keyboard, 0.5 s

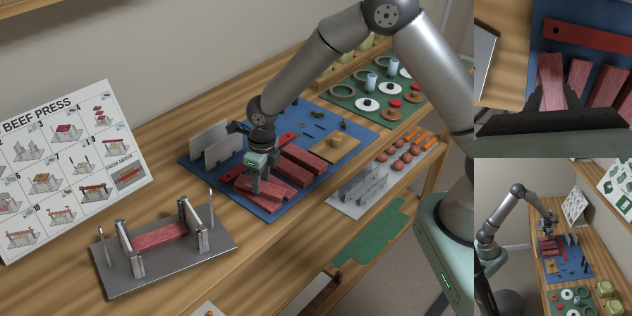R 54 841 929, 0 100 0, 47 0 88, 43. Base. Camera 892, -1 63 78, 100 1 0

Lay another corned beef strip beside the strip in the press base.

> a24 r91 s21 i1 q12 l1 x1
